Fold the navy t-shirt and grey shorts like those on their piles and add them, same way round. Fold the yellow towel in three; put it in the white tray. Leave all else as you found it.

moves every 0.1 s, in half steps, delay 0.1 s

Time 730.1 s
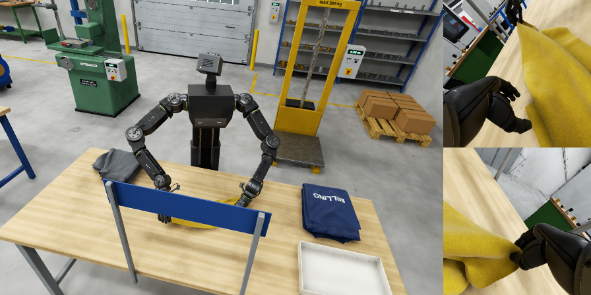C536 R450768457501600495523495403001t514536603i517551605m503549604r489545602l477546592e397694533 L538775472503600502576496565048t513491605i518431606m503431605r490430602l477428592e585705548

L502498502
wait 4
L502498502
hold
hold
hold
L500510504500502500500
L500522504500506500500
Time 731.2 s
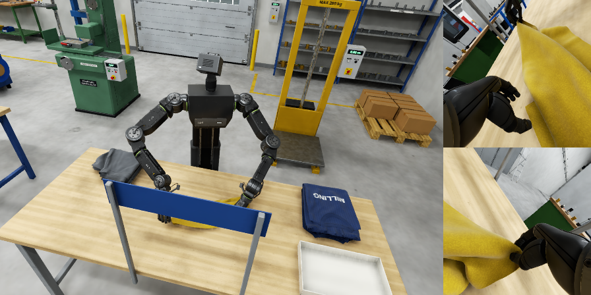C536 R450768457501600495523495403001t514536603i517551605m503549604r489545602l477546592e397694533 L539776472503600502576496565048t513491605i518431606m503431605r490430602l477428592e585705548

L500532504500508500500
L498534504500508502500
L493534505
L491532507500504500500
L491524507
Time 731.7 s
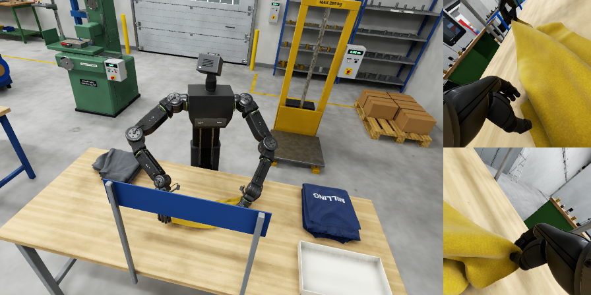C536 R450769457501600495523495403001t514536603i517551605m503549604r489545602l477546592e397694533 L538782473502600502579497561048t513491605i518431606m503431605r490430602l477428592e581709548

hold
hold
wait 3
L502500504
L502504504
L502506504
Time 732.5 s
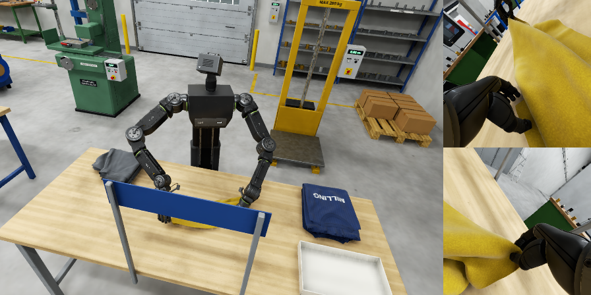C536 R450768457501600495523495403001t514536603i517551605m503549604r489545602l477546592e397694533 L537784473503600502579496561048t513491605i518431606m503431605r490430602l477428592e579710548

L500506502
L500506502
L500506502
L500508504
L502506504t500498500i500503500m500502500r500503500l500502500
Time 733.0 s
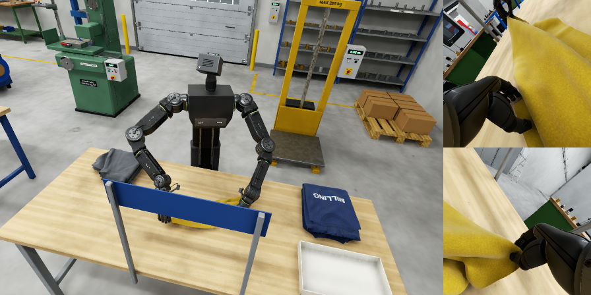C536 R450769457501600495523495403001t514536603i517551605m503549604r489545602l477546592e397694533 L537786473503600502579496561048t513491605i518431606m503431605r490430602l477428592e578710548

L502504504t500496500i500502500m500501500r500506500l500506500
Lt501489499i500506500m500502500r500506500
Lt501480497i500510499m500505500l500504500
L502504502t501480496i500511498m500506499r500503500l500503500
Lt502480495i500512498m500509499r500506500l500506500
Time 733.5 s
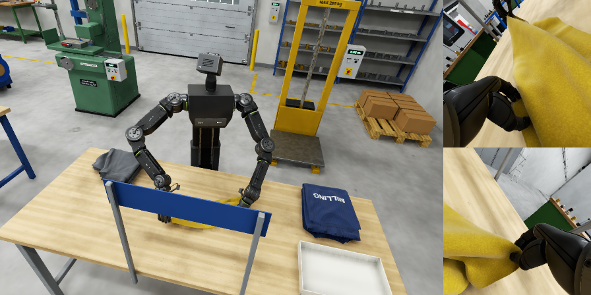C536 R450768457501600495523495403001t514536603i517551605m503549604r489545602l477546592e397694533 L537786473503600502579496561029t513478603i518439605m504435605r490436602l477435592e578711548

Lt501492498i500507499r500507500l500507500
L500502504t500500501i500503500r500507500l500506500
Lt499503502m500502501r500506500l500505500
Lt499505502i500500501l500504500
L502504504t500505502r500503500
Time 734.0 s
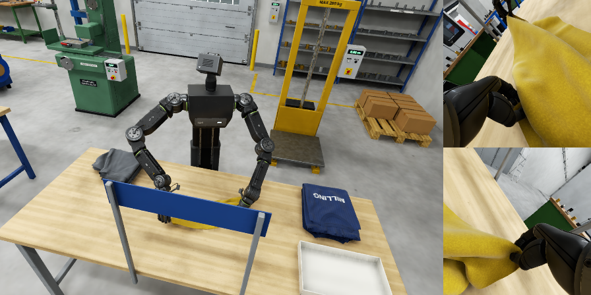C536 R449768457501600495523495403001t514536603i517551605m503549604r489545602l477546592e397694533 L537787473503600502579496561013t513470602i518445604m504443605r490446602l476444592e578711548

Lm500501500r500502500l500503500
Lt500504501
Lt500506501i500499500m500500501r500499500l500499500
Lt500509502i500496501m500498501r500494500l500494500
Lt500510502i500494501m500496501r500492500l500492500
Lt500510501m500495500r500493500l501493500
Lt500510501i500494500
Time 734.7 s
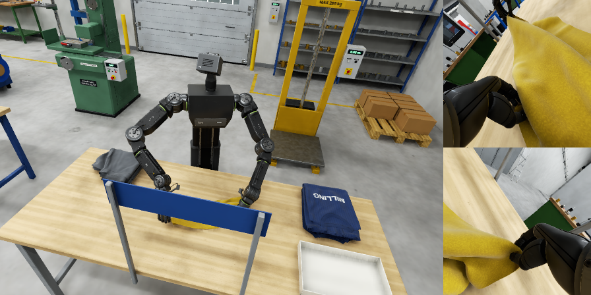C536 R449768457501600495523495403001t514536603i517551605m503549604r489545602l477546592e397694533 L537786473503600502579496561020t513475603i518443605m504442605r490442602l476440592e578711548

Lt500509501i500494500m500496500
L502504504t500508501
Lt500502502i500500501m500501501r500503500l500502500
Lt500497500i500501500m500501500r500505500l500505500
Lt501487498i500506499m500503499
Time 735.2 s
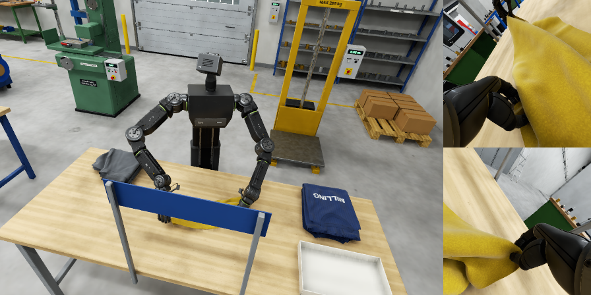C536 R449768457501600495523495403001t514536603i517551605m503549604r489545602l477546592e397694533 L537786473503600502579496561029t513481604i518440605m504439605r490441603l477439592e578711548

Lt502479494i500511497m500506498r500503500l500504500
Lt502479494i500510498
Li499508498m500505499r500502500l500502500
Lt501489496m500504500r500503500l500503500
Li500508499m500504500r500503500
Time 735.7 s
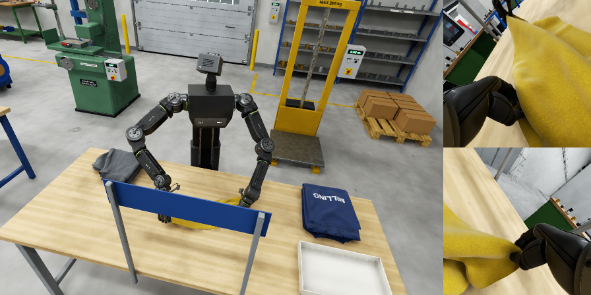C536 R450768457501600495523495403001t514536603i517551605m503549604r489545602l477546592e397694533 L537787473503600502579496561007t513466601i517447604m504446604r490447603l477445592e578711548

L502504502t502489495i500508498m500504499r500503500l500503500
Lt502488496i500509498m500504499r500503500
Lm500504499l500502500
L502504504t502489496
Lt502488495i499509497m500505499r500502500l500502500
Li499510497
hold
Ll500501500
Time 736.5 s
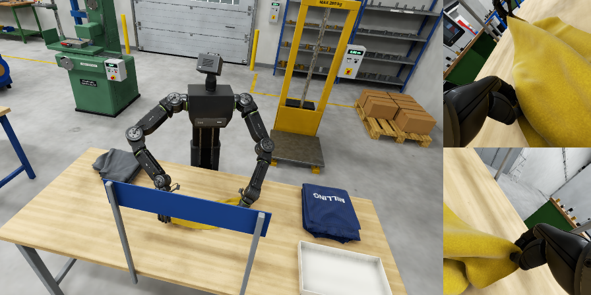C536 R449768457501600495523495403001t514536603i517551605m503549604r489545602l477546592e397694533 L537786473503600502579496561003t513464602i517448605m503448605r490452603l477451592e578711548

Lt502487495r500501500
Li500510497
L502504504
Li500511497m500505499l500501500
Lm500505498r500501500
Lt502487494
Li499512496m500505498l500501500
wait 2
L506500501500496500500r500501500
R502498502 L510496499500492502500
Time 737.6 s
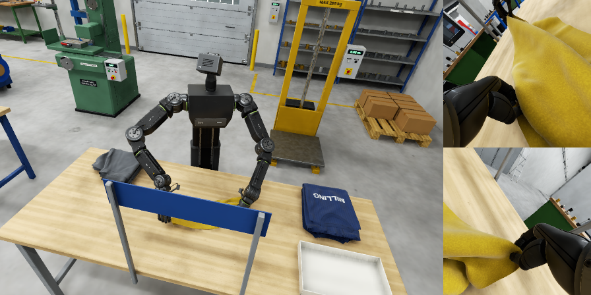C536 R449768457501600495523495403001t514536603i517551605m503549604r489545602l477546592e397694533 L537786473503600502579496561002t513464601i517448605m503450604r490454603l477452592e578711548

R502496502 L516488495498484502500m501504499
R504494502 L523480494498476502500t502486495
R504490504500498498500 L527472492496470502500l500501500
R506488505 L529466494496466504500t503486494i500513496m500505498
R505488507 L528462498496464504500t503486493i500514495r500501500l500502500
